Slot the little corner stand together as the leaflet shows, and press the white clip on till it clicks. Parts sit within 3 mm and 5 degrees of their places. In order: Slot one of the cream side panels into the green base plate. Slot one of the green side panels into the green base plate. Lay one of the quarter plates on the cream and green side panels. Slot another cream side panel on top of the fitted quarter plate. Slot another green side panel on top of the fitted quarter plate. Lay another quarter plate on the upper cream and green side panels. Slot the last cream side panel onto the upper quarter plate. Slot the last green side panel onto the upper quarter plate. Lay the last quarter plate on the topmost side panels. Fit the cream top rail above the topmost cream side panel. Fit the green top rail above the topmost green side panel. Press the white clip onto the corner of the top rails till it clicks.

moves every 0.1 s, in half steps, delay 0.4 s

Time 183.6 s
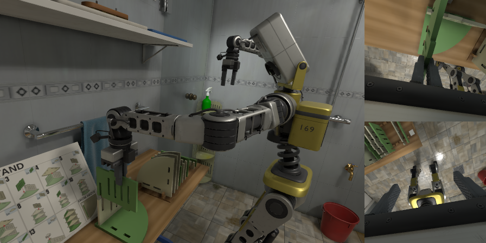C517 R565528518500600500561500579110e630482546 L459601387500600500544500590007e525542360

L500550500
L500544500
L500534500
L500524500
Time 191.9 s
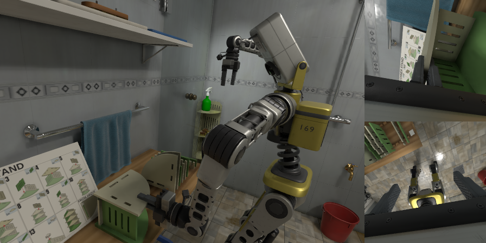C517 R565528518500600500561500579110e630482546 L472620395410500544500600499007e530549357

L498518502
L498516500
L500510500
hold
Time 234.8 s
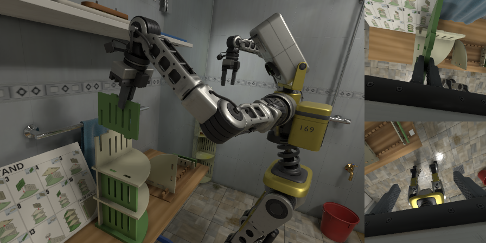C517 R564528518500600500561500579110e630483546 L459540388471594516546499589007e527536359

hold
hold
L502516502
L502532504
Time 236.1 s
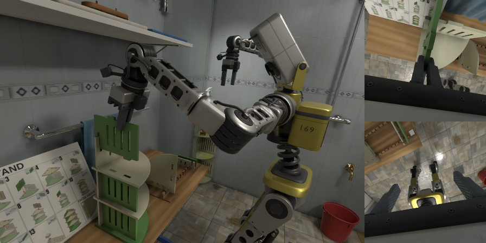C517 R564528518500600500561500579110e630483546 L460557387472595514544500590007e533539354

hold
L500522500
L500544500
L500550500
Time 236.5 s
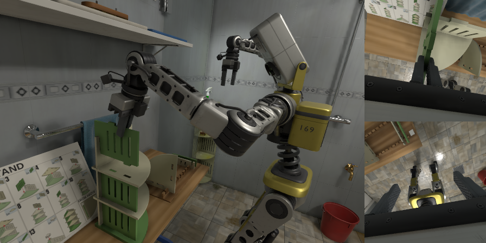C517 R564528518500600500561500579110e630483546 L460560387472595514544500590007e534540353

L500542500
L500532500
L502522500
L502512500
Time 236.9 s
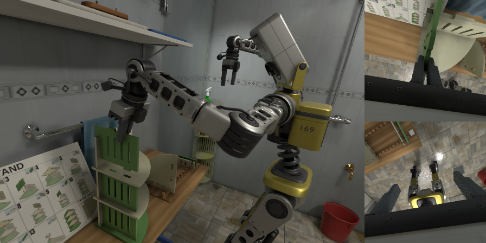C517 R564528518500600500561500579110e630483546 L459567387472595514544500590007e536540352

hold
hold
L500502500500500500514
hold
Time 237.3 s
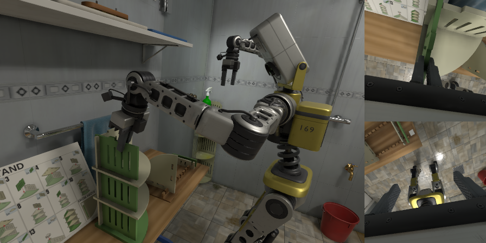C517 R565528518500600500561500579110e630483546 L460572387472595514544500590007e538540351

hold
hold
L504482498
L513452493
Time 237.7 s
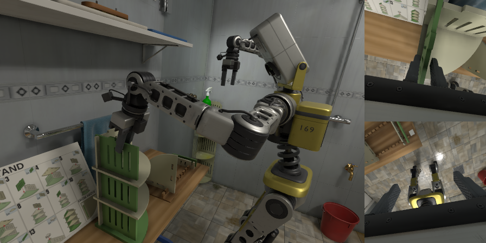C517 R565528518500600500561500579110e630483546 L460572387472595514544500590021e538540351

L526424503502500502500
L543412528506502501500
L551428563512502499500
L554464595516504496500
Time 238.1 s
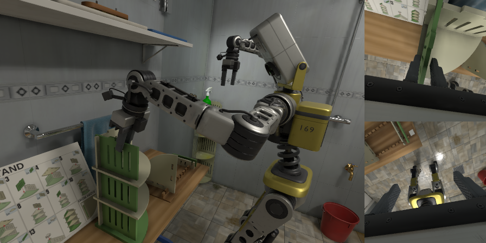C517 R564528518500600500561500579110e630483546 L461567386472595514544500590021e538540351

L550502614516504494500
L542534618513504489500
L536554615510504483500
L531566609506504481500
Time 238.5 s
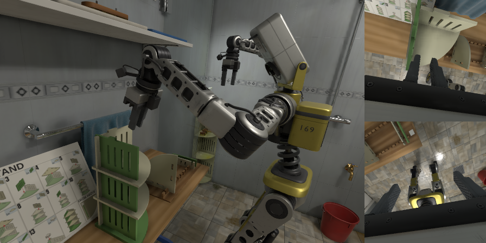C517 R565528518500600500561500579110e630483546 L471553398472594521545493589021e536540352

L530574603500504482500
L528580598492502483500
L525584592482498484500e438496564
Re500496502 L525588586472498485500e432496581
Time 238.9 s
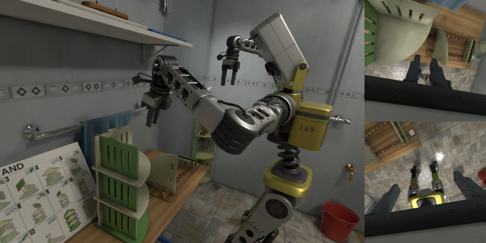C517 R565528518500600500561500579110e630483546 L479563423482594528546482587021e531539356

L522592576471498487500e436502589
L518594564471498491500e444512588
L515582545479498494500e463516568
L508562523490498497500e482514538
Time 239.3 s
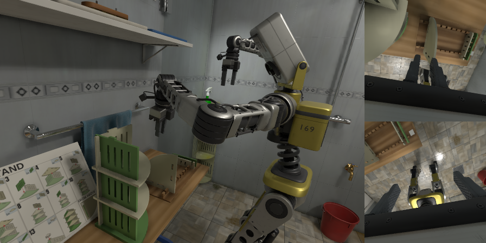C517 R565528518500600500561500579110e630482547 L485581442494599516544488589021e518538369

L503538508496500498500
L500516502
hold
hold
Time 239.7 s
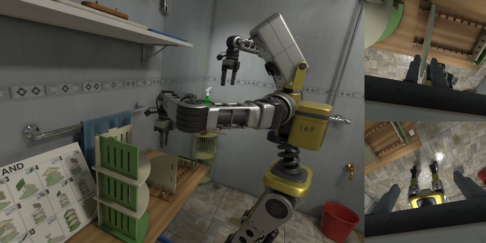C517 R564528519500600500561500579110e630483546 L488598453500600500542500591021e509541383

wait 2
L500520500
L500540500
L500554500
L498556500
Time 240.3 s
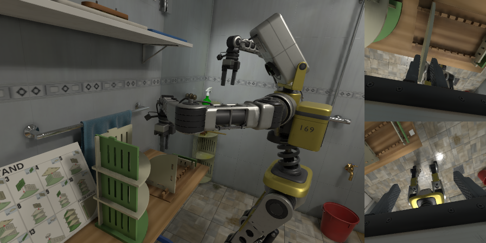C517 R565528518500600500561500579110e630483546 L488600453500600500543500590021e509541384

L500550500
L500538500
L500522500
hold
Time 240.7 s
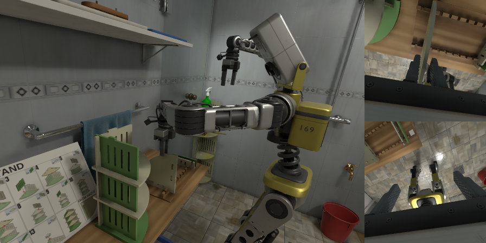C517 R565528518500600500561500579110e630483546 L488609453500600500543500590021e509545385

hold
hold
L500500500500500500479
hold
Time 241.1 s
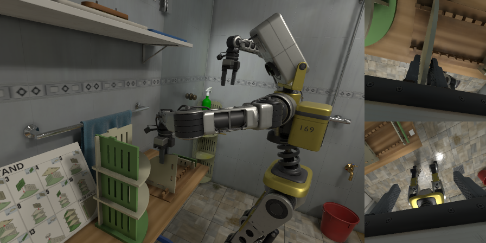C517 R565528518500600500561500579110e630483546 L488616453500600500543500590021e509546385

hold
hold
L500486500
L500460500
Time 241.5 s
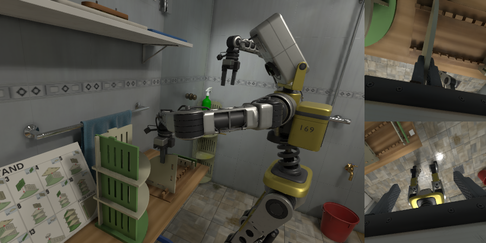C517 R565528518500600500561500579110e630483546 L488616453500600500543500590007e509546385

L494424499505500510500
L485394495510500523500
L475376492516502541500e521464450
L467370491521504554500e534468438
L463368490526506562500e540480436
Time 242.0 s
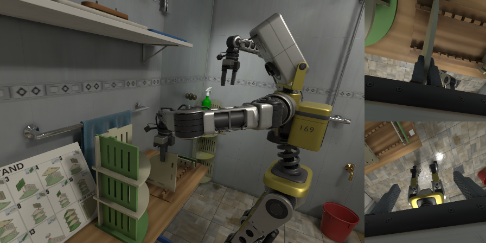C517 R564528518500600500561500579110e630483546 L488610453499600500543500590007e510544384

L460368486527506568500e544490439
L456364482525504572500
L455364472520502576500
L447372457510500581500
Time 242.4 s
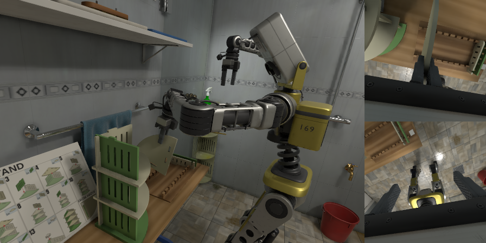C517 R565528518500600500561500579110e630483546 L482584451467594514544502590007e516538371

L440380440499496589500
L436398424485490590500
L437424414470484583500
L444448405459478576500
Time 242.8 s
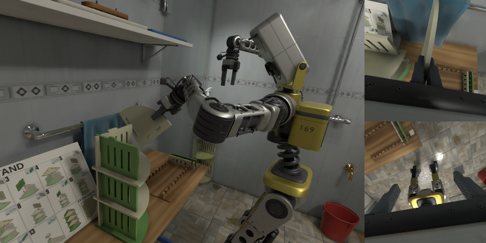C517 R565528518500600500561500579110e630483546 L472555446425560528543512589007e526538360

Re502500500 L452468400451476571500e543508472
L472490398442484562500
L498512400429496551500
L529538411419510530500
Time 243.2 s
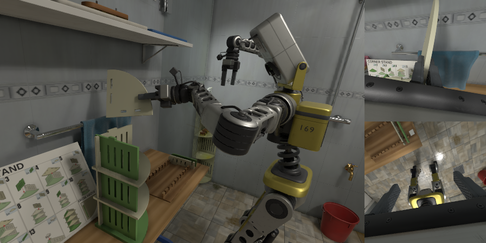C517 R565528518500600500561500579110e630483546 L459536430402507517518546587007e537540351

L559562428414522507500
L571580445421524490500
L570588455432520485500
L551580469452514487500e580516498
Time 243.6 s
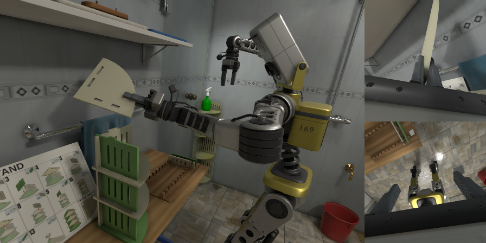C517 R564528518500600500561500579110e630483546 L455537408405472516486581557007e555539342

L526562481473508493500e538524500
L510536495490504499500
L502514500498502500500
hold
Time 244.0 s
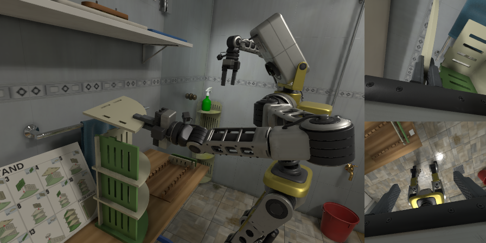C517 R565528518500600500561500579110e630483546 L469554396409495541498600508007e581536339

hold
hold
hold
L500508502500500502500
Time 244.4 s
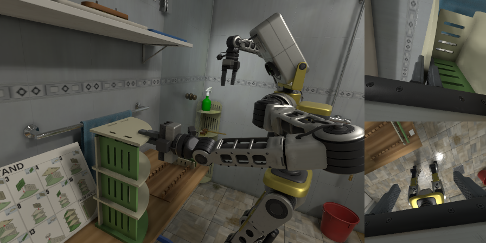C517 R564528518500600500561500579110e630483546 L472561395410500543501600500007e582538339

L500516502
L500520500500500502500
L500518500
L500510500
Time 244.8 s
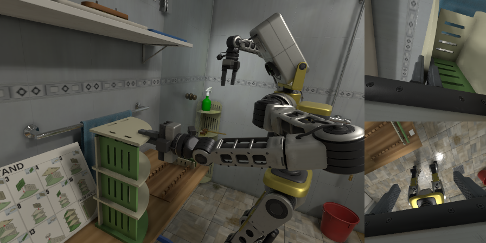C517 R565528518500600500561500579110e630483546 L472561395410500543500600500007e582539339

hold
hold
L500502500500500500514
hold
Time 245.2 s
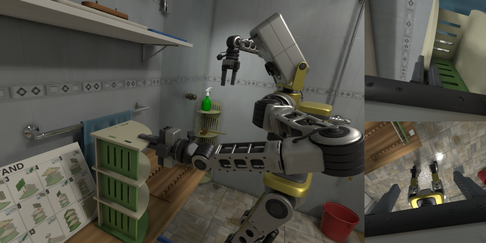C517 R565528518500600500561500579110e630483546 L471565395410499543499600500007e581540339

hold
hold
L506500497
L517500492
L533500485
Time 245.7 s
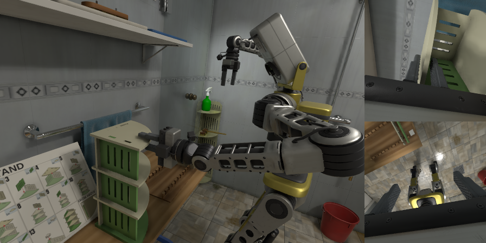C517 R565528518500600500561500579110e630483546 L471565395410500543499600500021e580540339

L548500475
L570506481496506500500e543428512
L594516499492516503500e516386521
L590526537484528506500e468384521
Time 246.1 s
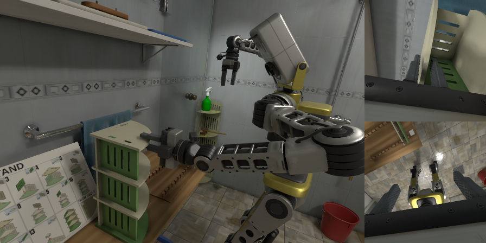C517 R564528518500600500561500579110e630483546 L475565393410499543499600500021e585539339

L559538589479540506500e426438507
L526548624473548507500
L510554636470548505500
L506556636466546501500
